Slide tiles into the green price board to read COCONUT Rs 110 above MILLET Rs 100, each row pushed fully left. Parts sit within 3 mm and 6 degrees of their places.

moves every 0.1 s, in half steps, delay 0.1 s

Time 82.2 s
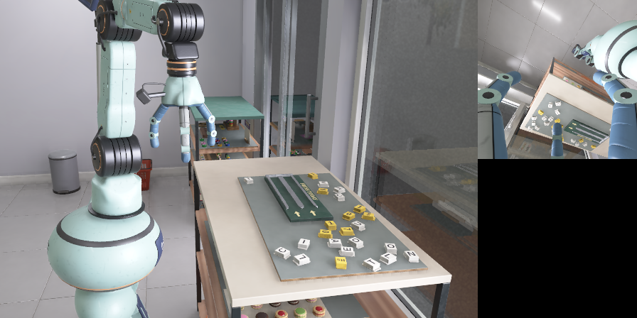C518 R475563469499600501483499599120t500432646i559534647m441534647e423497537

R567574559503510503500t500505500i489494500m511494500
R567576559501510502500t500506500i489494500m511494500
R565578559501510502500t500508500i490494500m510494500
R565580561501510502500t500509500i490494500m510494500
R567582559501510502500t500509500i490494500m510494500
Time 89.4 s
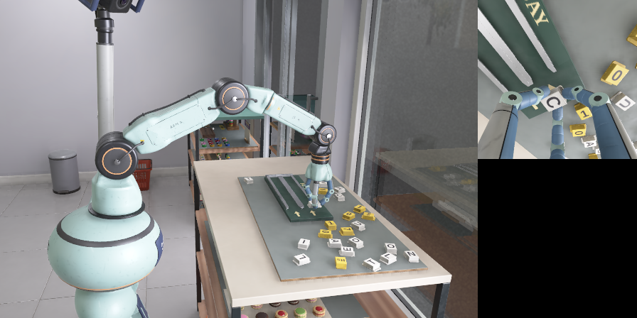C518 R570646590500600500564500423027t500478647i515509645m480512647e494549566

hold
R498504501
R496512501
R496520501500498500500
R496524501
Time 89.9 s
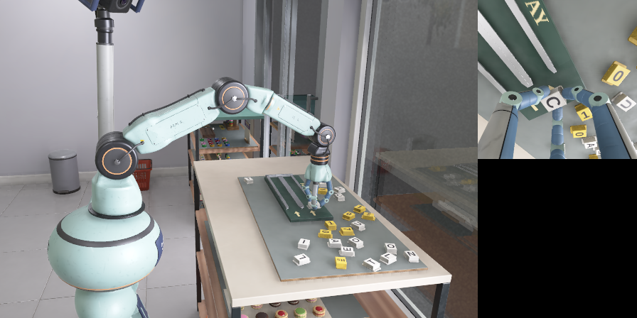C518 R569648590500600500564500423027t500478647i515509645m479512647e494550566

R497520505
R498512513m506494498
R498506521
R497502524t500504499m504495499
R497502516t500501500m501498499
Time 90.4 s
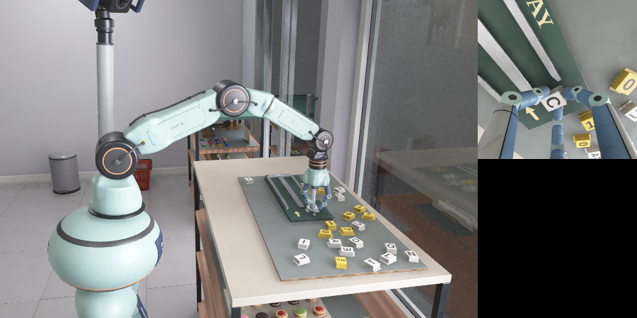C518 R569652593500600500564500423026t500478647i515509645m480512647e494552569

Rt500499500i501501500m499500499
Rt500497499i503502500m497501499
R500500500t500495499i505503500m496502499
Rt500492500i509505501m493504500
Rt500495500i509505501m496502500
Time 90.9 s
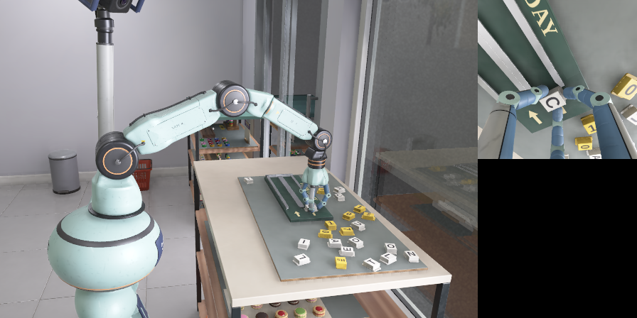C518 R568652595500600500564500423035t500473646i518511645m476514646e494552569

Ri507504501
Ri504502501
hold
hold
R500490500
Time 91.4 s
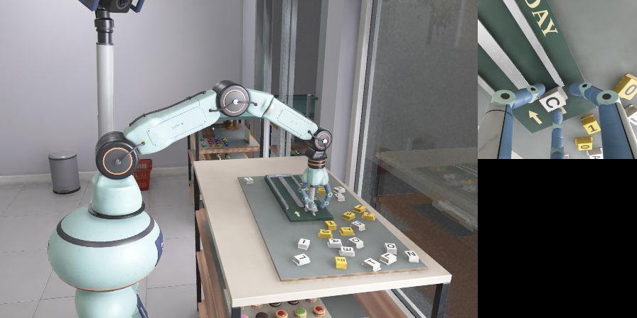C518 R568652595500600500564500423046t500469646i526515646m473516646e494552569

R500480500
R501468497
R507462489t500497500i503502500m497501500
R523468468501504497500
R541480443502508493500t500497500
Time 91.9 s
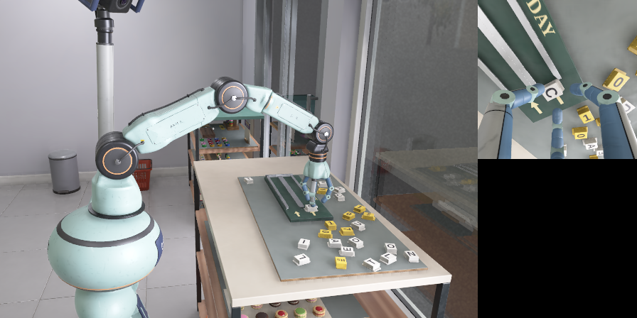C518 R572644590502600500563499422051t500467646i529517646m471516646e493549567

R558486419501512489500m499501500
R570486403502514487500
R574490395502514485500
R574494397501512483500
R576502396500514479500
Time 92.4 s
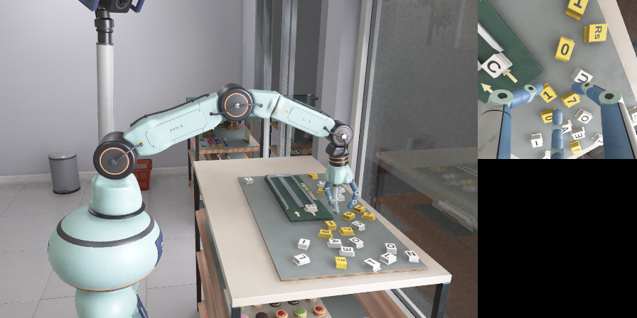C518 R590641566513599501553494416053t500466646i529517647m470517646e499555554

R576506396499514477500
R574512395499512475500
R571518400498512473500
R567520408498512473500
R557520421496510474500
